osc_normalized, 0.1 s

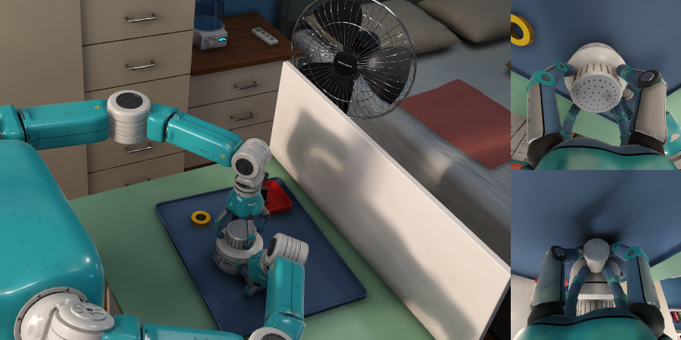R 532 -77 831, 5 51 -86, -65 67 36, 32, tips 0 -23 123, 25 0 123, 0 22 122, -22 0 122. L 540 5 903, 0 0 -100, 97 -24 0, 79, tips 0 46 123, 46 0 123, 0 -47 123, -46 0 123. Base. Camera -166 -928 2002, 48 62 -62, 84 -53 12

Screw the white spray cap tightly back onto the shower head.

[0.000, 0.000, 0.000, 0.000, 0.000, 0.000, 0.73, 0.000, 0.000, 0.000, 0.000, 0.000, 0.000, 0.000, 0.000, 0.000, 0.000, 0.000, 0.000, 0.000, 0.000, 0.000, 0.000, 0.000, 0.000, 0.11, 0.000, -0.009, 0.006, -0.007, 0.000, 0.000, 0.000, 0.008, 0.000, 0.007, 0.000, 0.000, 0.000, 0.000, 0.000]
